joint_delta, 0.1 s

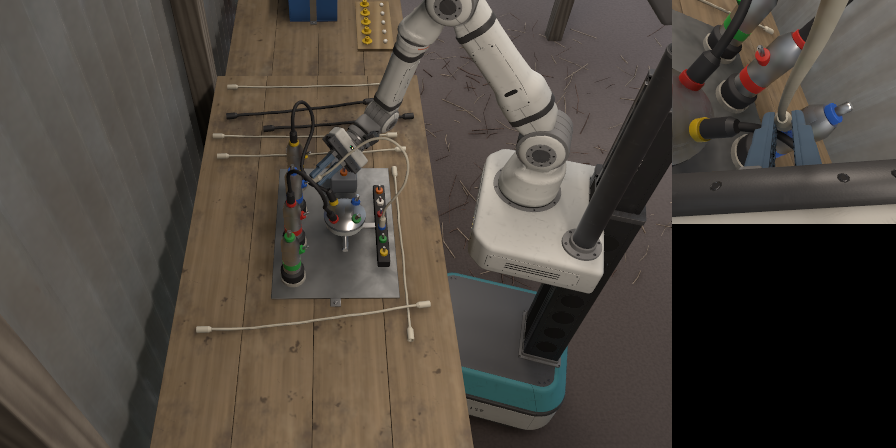R joints 4 35 131 113 65 140, 554 154 986, 50 80 -33, 64 -8 77, 14. Torso joints 531. Base. Camera 228 1122 2057, 18 -61 -77, -96 -28 0

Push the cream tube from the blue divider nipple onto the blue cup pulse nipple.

R482534461530492491486
